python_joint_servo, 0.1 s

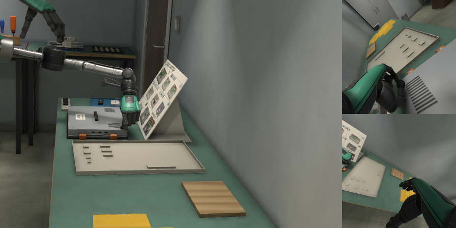R joints 8 136 41 107 121 -73 43, 440 -195 442, 0 0 -100, 100 0 0, 96, tips 15 -12 123, 21 106 124, 4 106 125, -13 107 122, -28 104 102. L joints 85 33 -78 44 114 -71 -75, 651 224 39, 1 0 -100, -23 97 0, 8, tips 20 -31 107, 17 -64 109, 6 -45 63, -10 -43 56, -22 -41 51. Torso joints 213. Base. Camera 907 -1663 658, -4 96 -27, 99 6 8
right.servo_j([0.131, 2.376, 0.708, 1.875, 2.117, -1.280, 0.752])
right.gripper.move(0.096)
right.move_thumb(0.015, -0.012, 0.123)
right.move_index(0.021, 0.106, 0.124)
right.move_middle(0.004, 0.106, 0.125)
right.move_ring(-0.013, 0.107, 0.122)
right.move_little(-0.028, 0.104, 0.102)
left.servo_j([1.491, 0.575, -1.360, 0.760, 1.993, -1.244, -1.307])
left.gripper.move(0.008)
left.move_thumb(0.020, -0.031, 0.107)
left.move_index(0.017, -0.064, 0.109)
left.move_middle(0.006, -0.045, 0.063)
left.move_ring(-0.010, -0.043, 0.056)
left.move_little(-0.022, -0.041, 0.051)
torso.move(0.213)
base.move(0.000, 0.000, 0.000)

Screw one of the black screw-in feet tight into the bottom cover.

right.servo_j([0.136, 2.373, 0.709, 1.879, 2.118, -1.283, 0.754])
left.servo_j([1.503, 0.489, -1.344, 0.610, 2.006, -1.371, -1.483])
left.gripper.move(0.000)
left.move_thumb(0.016, -0.052, 0.095)
left.move_index(0.022, -0.040, 0.092)
left.move_middle(0.006, -0.045, 0.062)
left.move_ring(-0.011, -0.042, 0.056)
left.move_little(-0.021, -0.041, 0.052)
